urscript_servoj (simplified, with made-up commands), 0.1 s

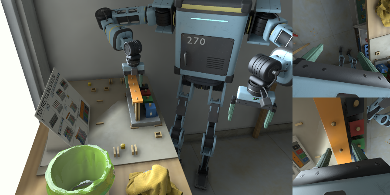R joints 81 80 -91 138 -111 77 30, 278 -330 169, 1 0 -100, -50 86 0, 64. L joints 92 37 -74 86 80 -98 47, 535 227 269, 0 0 -100, 0 -100 0, 110. Torso joints 489. Base. Camera 1264 110 771, -79 -30 -54, -35 94 1
right: servoj([1.4070, 1.4032, -1.5877, 2.4118, -1.9422, 1.3388, 0.5231])
right: rq_move(106)
left: servoj([1.6086, 0.6503, -1.2921, 1.5079, 1.3926, -1.7075, 0.8234])
left: rq_move(0)
set_torso([0.489])
set_base([0.000, 0.000, 0.0000])

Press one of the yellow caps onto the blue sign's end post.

right: servoj([1.4117, 1.4067, -1.5823, 2.4165, -1.9344, 1.3442, 0.5221])
set_base([0.000, 0.000, -0.0001])
